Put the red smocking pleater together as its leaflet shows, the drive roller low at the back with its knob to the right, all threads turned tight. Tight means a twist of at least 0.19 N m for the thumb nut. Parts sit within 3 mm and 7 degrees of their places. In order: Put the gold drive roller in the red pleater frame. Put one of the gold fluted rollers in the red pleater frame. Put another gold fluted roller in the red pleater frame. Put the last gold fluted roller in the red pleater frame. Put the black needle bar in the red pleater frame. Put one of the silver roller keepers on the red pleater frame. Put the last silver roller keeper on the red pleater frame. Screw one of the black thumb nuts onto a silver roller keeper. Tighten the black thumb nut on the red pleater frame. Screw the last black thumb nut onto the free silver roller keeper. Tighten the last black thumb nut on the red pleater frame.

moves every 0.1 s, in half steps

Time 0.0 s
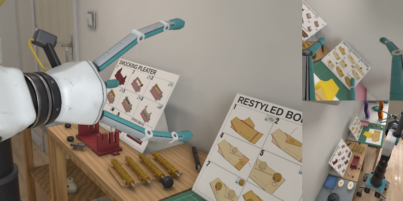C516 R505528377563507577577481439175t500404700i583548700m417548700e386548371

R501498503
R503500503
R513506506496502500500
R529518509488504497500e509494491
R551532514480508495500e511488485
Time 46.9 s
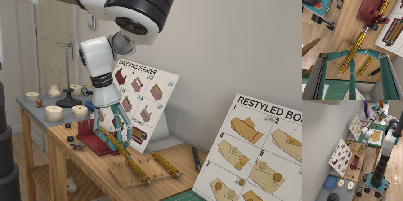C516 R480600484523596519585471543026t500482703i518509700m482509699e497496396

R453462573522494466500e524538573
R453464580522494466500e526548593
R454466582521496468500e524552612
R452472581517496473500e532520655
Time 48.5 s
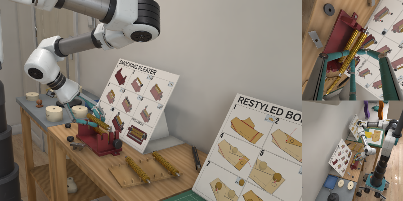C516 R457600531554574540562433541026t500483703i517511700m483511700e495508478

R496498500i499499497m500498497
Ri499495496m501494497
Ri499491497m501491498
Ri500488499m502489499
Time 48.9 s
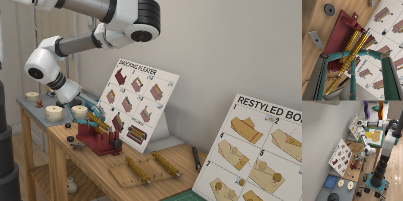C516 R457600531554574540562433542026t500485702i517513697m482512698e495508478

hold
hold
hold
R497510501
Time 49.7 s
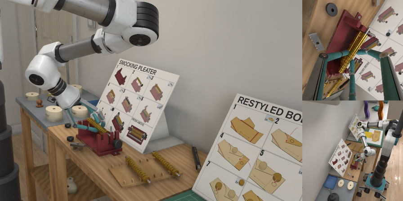C516 R458606532554574540561433542025t500482703i517510698m482509699e494511478

R496536500500500500500i500501503m501502502
R496532500i499500503m501501502
R498528499i499496501m502497500
R499518502i498492499m502492499
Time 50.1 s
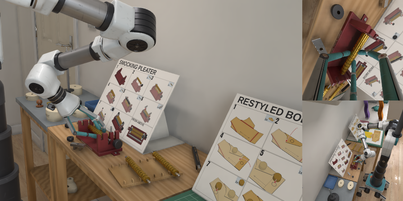C516 R457612531554574539561433542026t500486702i518514702m483514701e493516478

Ri498489496m502489497
hold
hold
Ri500496499m499496500
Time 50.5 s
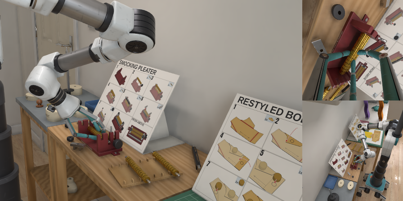C516 R457613531555574540561432541025t500485702i517512700m483512699e492516478

R500502500t500509497i500497499
Rt500503499i500499500m500498500
R498498499t500499500i500499500m500499500
Rt500499500i501500500m498500500
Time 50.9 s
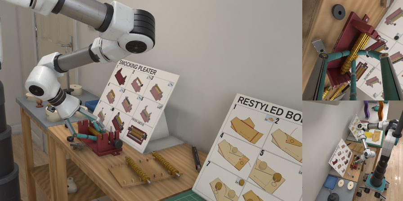C516 R457613531555574540561433542027t500482703i518512700m483513699e492516478

R496496500t500499499i502501500m497501500
R496494500t500499499i503501500
R493492497t500496499i505502500m495503500
R484478491t500487498i509504500m491504500
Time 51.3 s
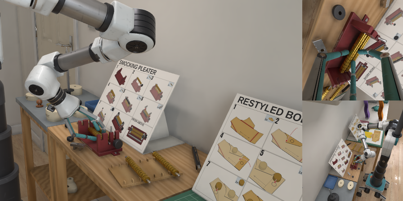C516 R457613531554574540561433542034t500480702i521514700m480514699e492516478

R475462478502500501500t500491498i506502500m493502500
R476444456504502500500t500497498i502500500m497500500
R488436431504504502500t500503499i498498500m501498500e518458495
R513438409502504505500i496498500m503498501e536434468
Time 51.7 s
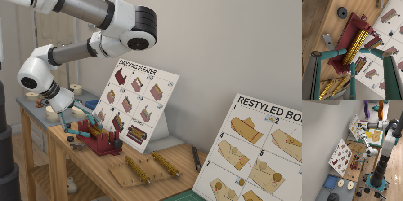C516 R454604524554574541562433540046t500472699i526515700m474516699e494513478

R540444397499506511500m504498500e555424413
R565458396494506517500i498499500e567408357
R580468398490506522500m501499500
R587480406485506528500
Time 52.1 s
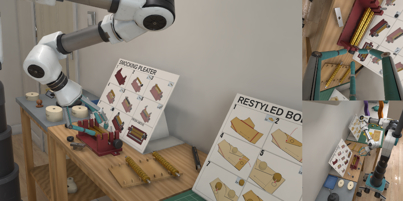C516 R464597505548579537569440540041t500473699i523514700m477514699e505496457

R588486413480508535500e519364286
R587494425476508538500e492394281
R583500434475508539500e473426303
R580506446475506539500e466456344
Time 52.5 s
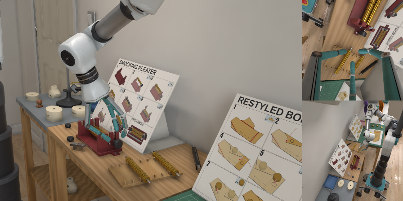C516 R479597489531592523582462543041t500473699i523513700m477513700e506476421

R578512454475506539500e467486384
R576522460474504539500e476514419
R571532464474504537500e485538447
R554540474479502532500
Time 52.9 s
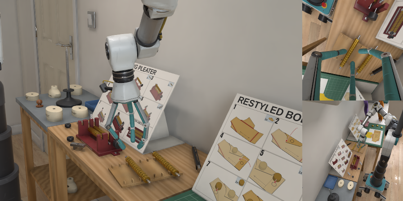C516 R492601480509599507589489544041t500473699i523513700m477513700e502477405

R534542483484502526500e498554490
R514530493e499542497
R503514497495500506500e498526495
Re498508495
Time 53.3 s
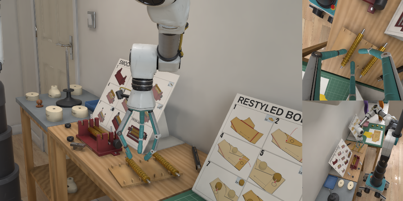C516 R496607477497600499590503543041t500473699i523513700m477513700e502484405

R496500500
hold
R497500501t500502500i498499500m502499500
R497512501499500497500t500504499i494496498m506496498e497520492
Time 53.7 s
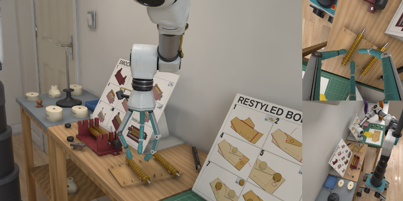C516 R496607477497600499590504543040t500474699i523513700m477513700e502484405

R498526499t500502500i499499500m502499500e496534494
R496540498t500504499i494497499m506497499e496540494
R498546499501502498500t500499501i502501501m498501501e498534499
R496544500e500526504
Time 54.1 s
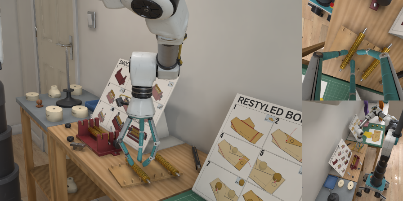C516 R496614477498600498590503543030t500478699i518510699m482510699e502490405

R496534500501500498500
R497518501
hold
hold
